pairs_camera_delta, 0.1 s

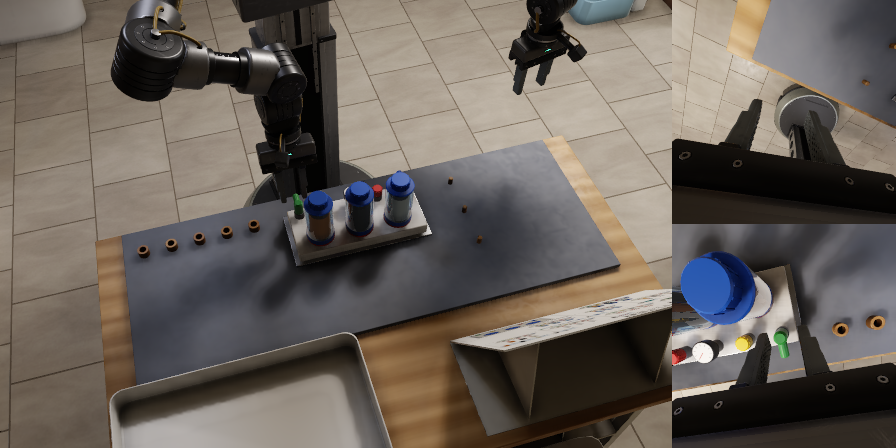R -88 -62 1379, 10 80 59, -96 23 -14, 32. L 414 -301 1438, 2 59 81, -89 38 -25, 50. Base. Camera 1200, -3 -59 -81

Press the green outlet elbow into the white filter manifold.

R: position x=-36 y=-1 z=-38 rotation rx=+3.4 ry=-1.0 rz=+0.7 | L: position x=-1 y=+0 z=+0 rotation rx=+0.0 ry=+0.0 rz=+0.0 | base forward=+0 left=+0 turn_left=+0.0
